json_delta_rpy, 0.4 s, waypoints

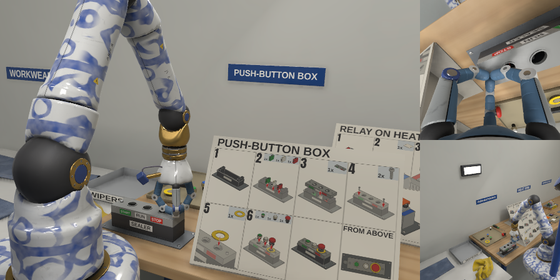R 417 -41 64, 1 -1 -100, 87 49 0, 4, tips 0 -10 132, 8 5 132, -9 5 132. Base. Camera -391 -416 468, 92 33 -23, 34 -94 3

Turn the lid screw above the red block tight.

{"arm": {"position": {"x": 0.4, "y": 0.1, "z": -1.2}, "rotation": {"roll": 0.5, "pitch": 0.0, "yaw": -50.5}, "grip": 0.00, "thumb": {"thumb_x": 0.0, "thumb_y": 5.1, "thumb_z": -3.1}, "index": {"index_x": -9.0, "index_y": -4.2, "index_z": -7.0}, "middle": {"middle_x": 7.6, "middle_y": -5.6, "middle_z": -5.7}}, "base": {"forward": 0.1, "left": 0.0, "turn_left": 0.0}}
